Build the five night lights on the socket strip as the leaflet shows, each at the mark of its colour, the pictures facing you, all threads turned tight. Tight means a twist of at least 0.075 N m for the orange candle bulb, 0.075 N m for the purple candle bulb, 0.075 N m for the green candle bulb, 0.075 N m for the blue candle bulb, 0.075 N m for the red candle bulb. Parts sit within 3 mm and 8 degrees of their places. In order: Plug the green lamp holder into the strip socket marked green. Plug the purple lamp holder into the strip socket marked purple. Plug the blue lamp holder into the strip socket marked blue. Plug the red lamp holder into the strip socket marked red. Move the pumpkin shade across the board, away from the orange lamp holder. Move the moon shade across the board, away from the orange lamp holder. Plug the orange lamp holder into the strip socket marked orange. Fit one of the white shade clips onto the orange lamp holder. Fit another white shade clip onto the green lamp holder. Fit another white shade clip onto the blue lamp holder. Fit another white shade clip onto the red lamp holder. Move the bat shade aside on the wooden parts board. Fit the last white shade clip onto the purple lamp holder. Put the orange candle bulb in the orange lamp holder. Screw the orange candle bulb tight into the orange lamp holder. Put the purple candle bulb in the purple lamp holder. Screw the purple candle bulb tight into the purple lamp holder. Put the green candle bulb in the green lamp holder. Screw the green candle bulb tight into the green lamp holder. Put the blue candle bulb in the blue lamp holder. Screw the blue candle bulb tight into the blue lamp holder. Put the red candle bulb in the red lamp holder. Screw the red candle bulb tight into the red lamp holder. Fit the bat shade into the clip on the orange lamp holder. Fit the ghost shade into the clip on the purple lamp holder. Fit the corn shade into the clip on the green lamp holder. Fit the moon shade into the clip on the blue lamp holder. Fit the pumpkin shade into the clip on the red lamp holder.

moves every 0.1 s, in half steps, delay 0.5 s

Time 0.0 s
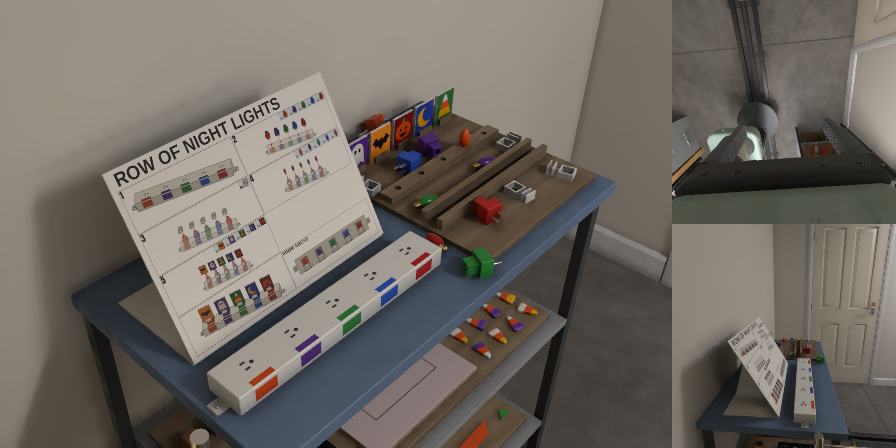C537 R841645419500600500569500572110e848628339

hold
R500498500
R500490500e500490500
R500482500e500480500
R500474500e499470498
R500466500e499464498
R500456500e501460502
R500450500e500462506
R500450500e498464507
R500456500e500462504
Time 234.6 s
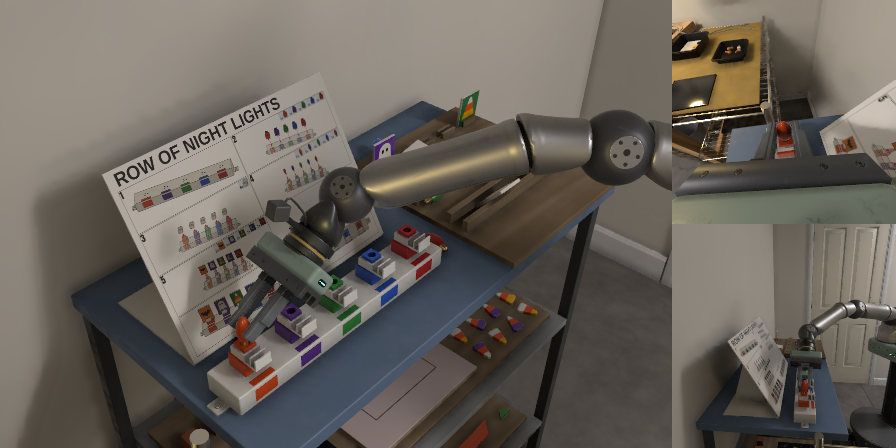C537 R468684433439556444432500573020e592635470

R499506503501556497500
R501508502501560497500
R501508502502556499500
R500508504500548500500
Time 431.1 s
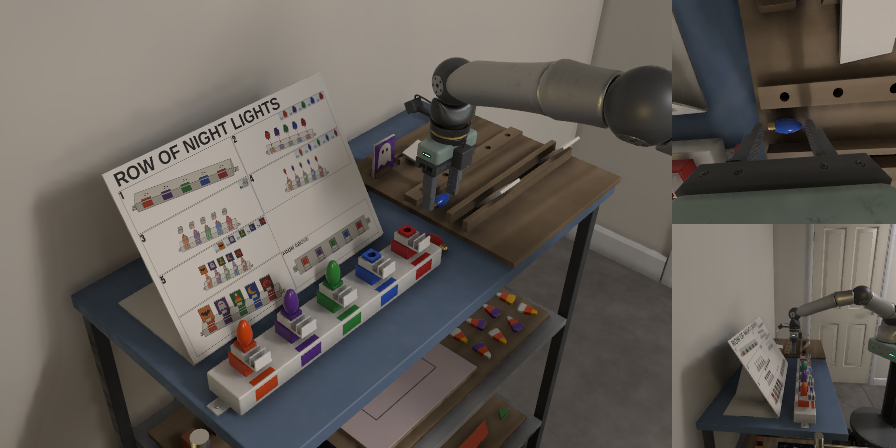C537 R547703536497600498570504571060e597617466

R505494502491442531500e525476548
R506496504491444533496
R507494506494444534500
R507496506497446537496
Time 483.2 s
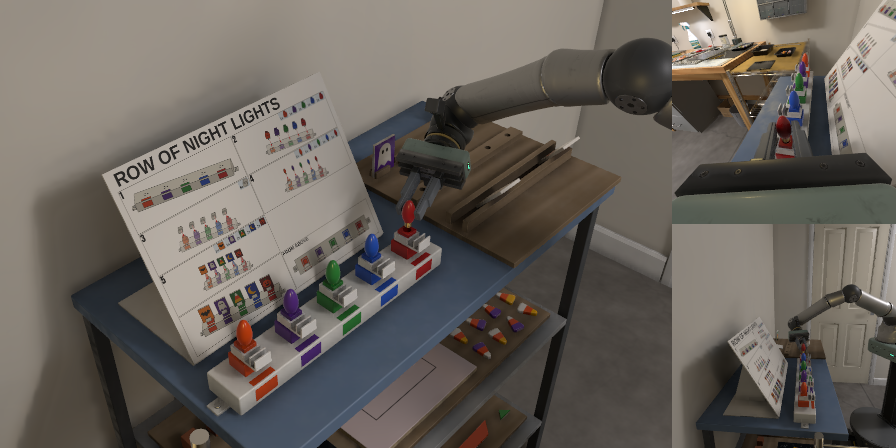C537 R528682497456535417412504548020e601616484

hold
R501502502500500500517
hold
hold
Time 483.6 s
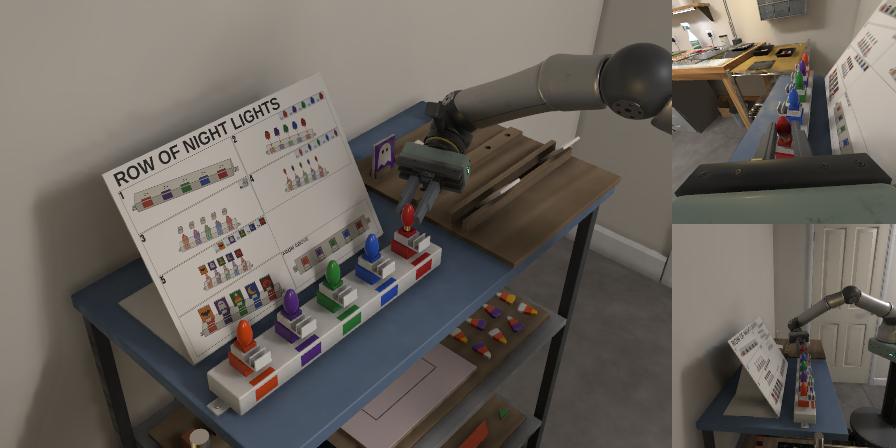C537 R528683497456534417412504548020e601617483

hold
hold
R501494504
R504486509502500499500
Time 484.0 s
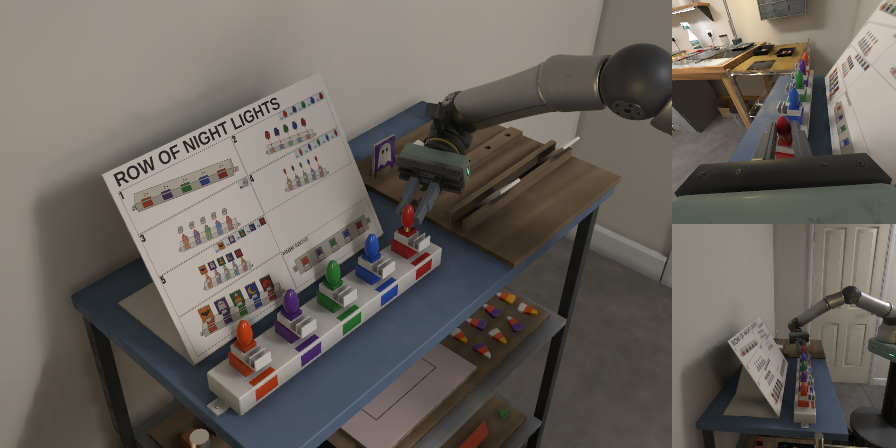C537 R528684497456534417412504548020e600618483

R508474516504498500500
R509466518509496501500e514474509
R508462516519492504500e519464505
R507464512531484507500
R502470506544476509500
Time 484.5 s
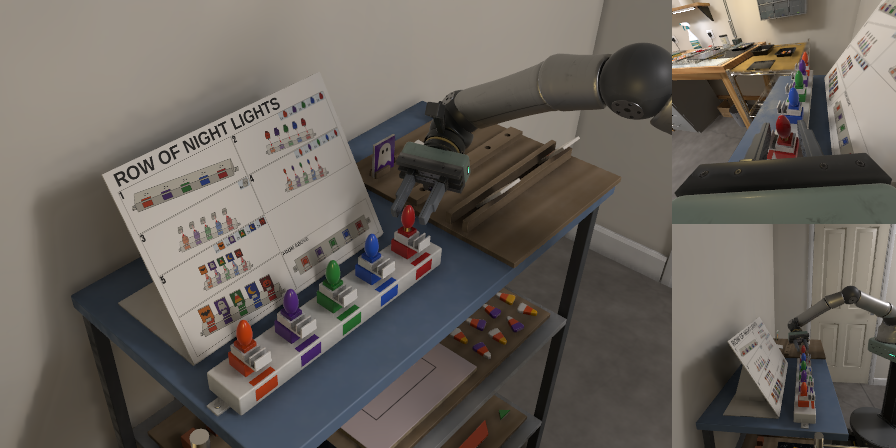C537 R528683498456534417412504548037e601617484

R497478499550470508497
R496488495552466508500
R495494493552464508500
R492498490551460504500e489500450
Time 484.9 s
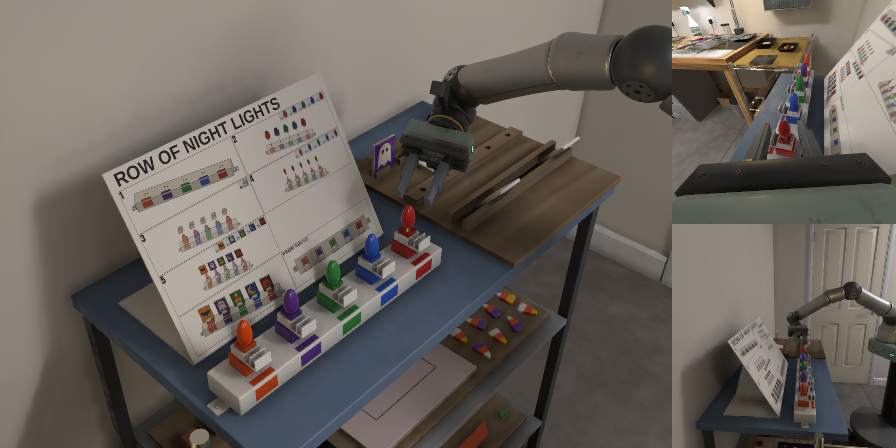C537 R530676501459543419410497544037e604612485

R492500490549456500500
R492508490547454499500
R495510491544454498497
R496516491543452494500
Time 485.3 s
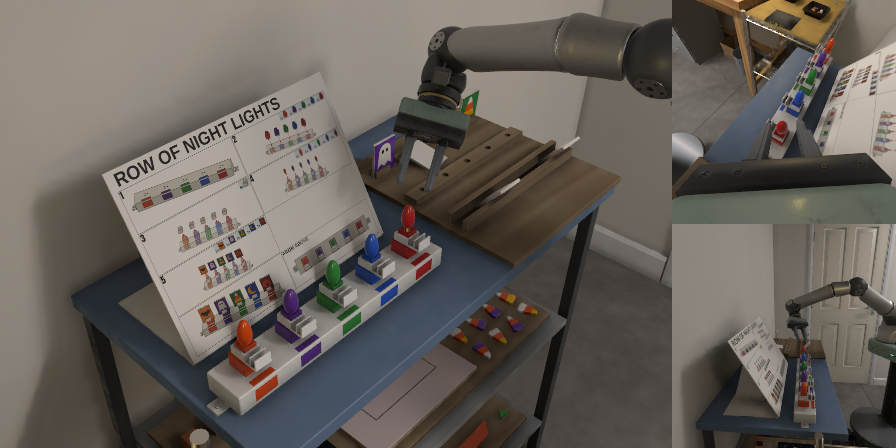C537 R530672501472566430404481521034e604607478

R497524493539454491500
R498532494531462490500e486530463
R502538495521472492500e485530467
R503540497513482495500
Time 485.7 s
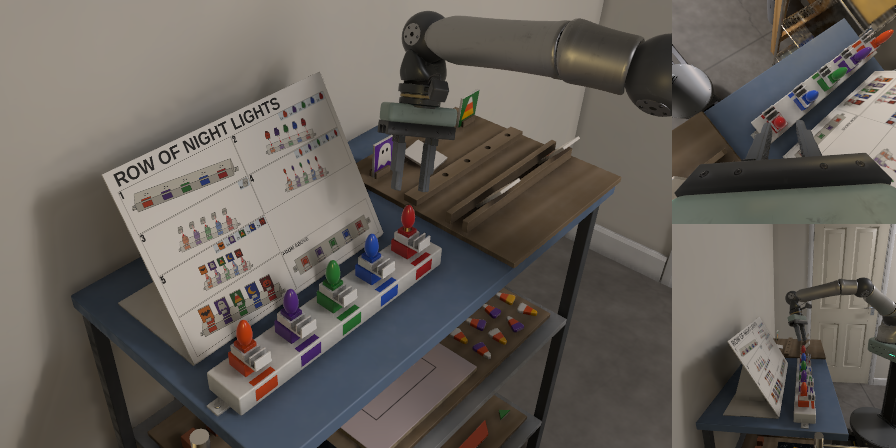C537 R528672499490588453404478480034e602607468

R503536497507492497500
R501528497
R501518497
R502508499
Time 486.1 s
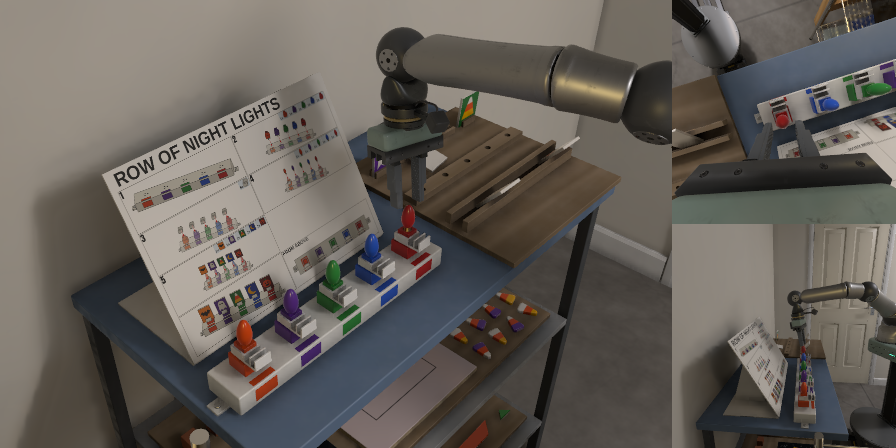C537 R528678498508598482418496443031e599612460

R500502500500500500484
hold
hold
hold
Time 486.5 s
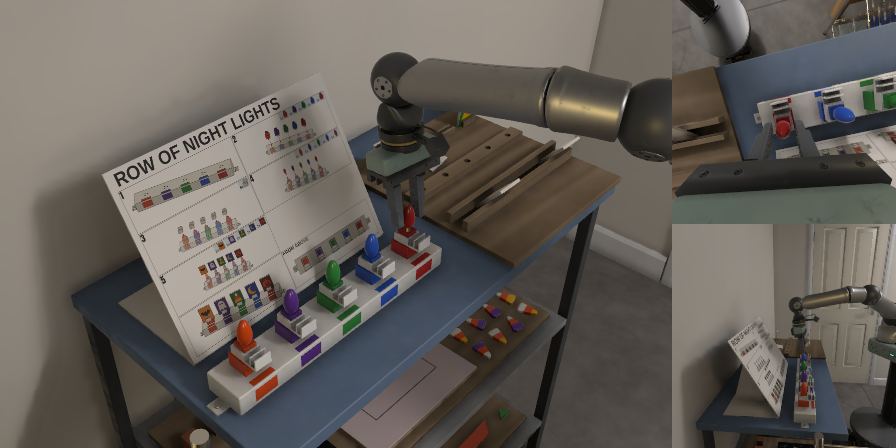C537 R528685497511599487422500438031e597616456

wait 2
R500500500500512500500
R500500500500526500500
R500500500500546500500
R500502500500562500500e503494486
R500502500500572500500
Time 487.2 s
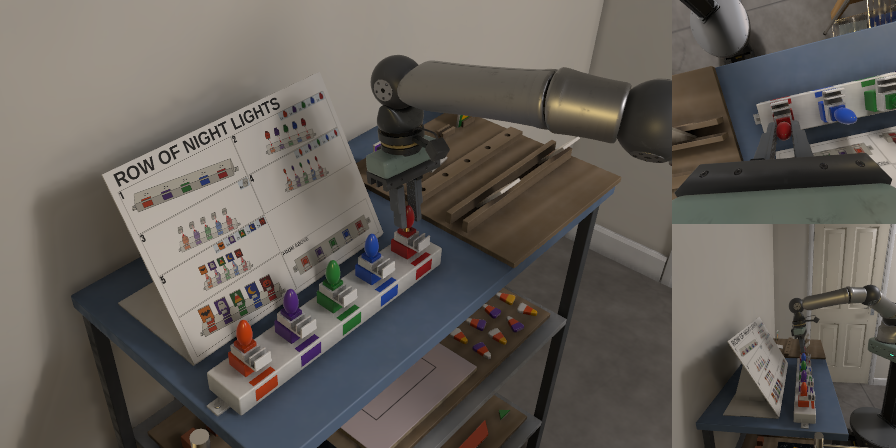C537 R528686497511599487422500438020e597616456

R497502499500576500500
R498502501500578500500e506492476
R498502501500578500500
R498502501500578500500e506496470
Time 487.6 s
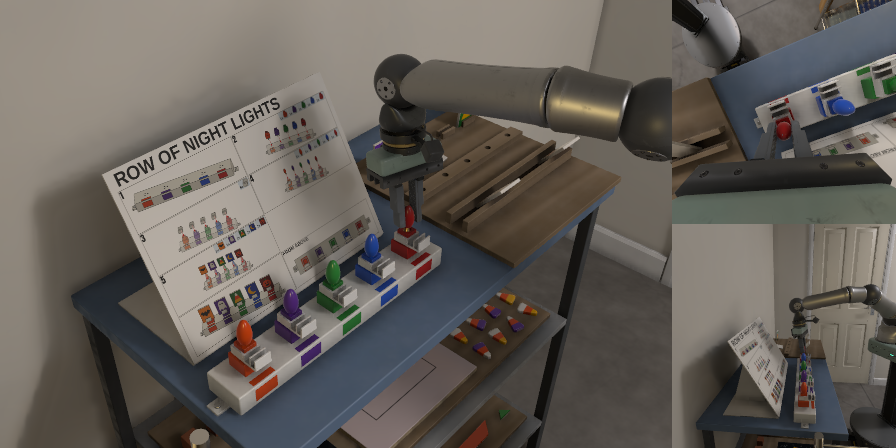C537 R528686497509599485414500450020e598615455

R498502501500578500500
R498502501500578500500e506500466
R498502501501578502500
R498502501501578502500
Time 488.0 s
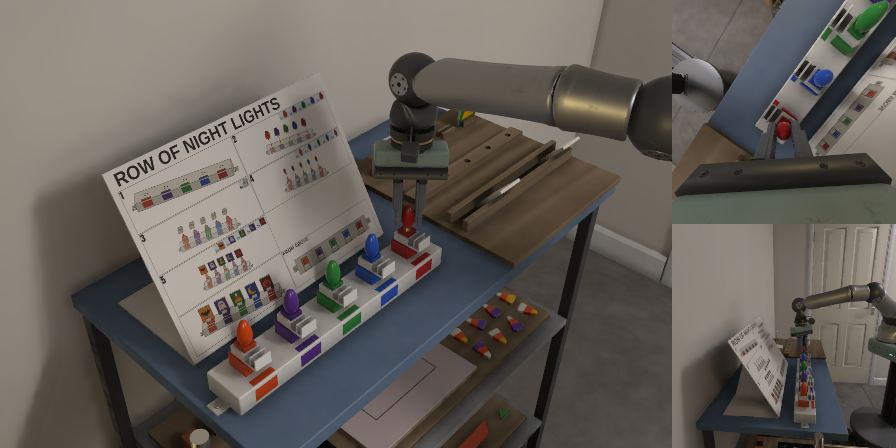C537 R528686497498598483401500511020e599613451

R496502501500578500500e501510465
R497502503500578500500
R499502503500578500500e501518465
R501502502500578500500
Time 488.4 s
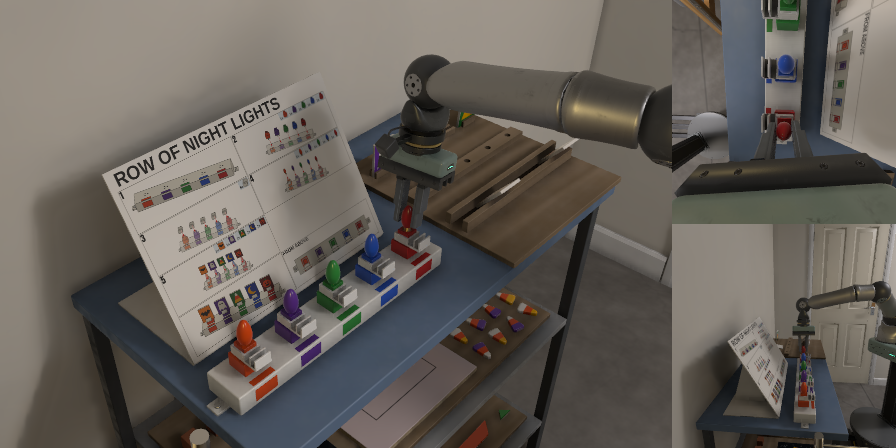C537 R528686497489598487425500566020e600612444

R499502503502578499500
R499502503500578500500e496528474
R501502502500578500500
R501502502500578500500
